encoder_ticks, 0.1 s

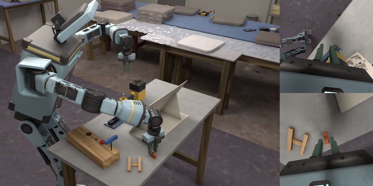R joints 106 27 -114 45 -74 69 64, 641 -321 37, -1 0 -100, 73 68 0, 25. L joints 129 63 -107 120 97 -86 141, 419 303 208, 1 0 -100, 100 -8 0, 20. Torso joints 451. Base. Camera 674 -1519 1042, -8 87 -48, 99 10 2
3257,2351,753,2564,1204,2832,2774,25,3521,2768,836,3412,3147,1070,3647,20,451,0,0,2048

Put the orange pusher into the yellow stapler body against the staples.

3257,2351,753,2564,1203,2832,2774,10,3520,2768,836,3412,3147,1070,3647,20,451,0,0,2048
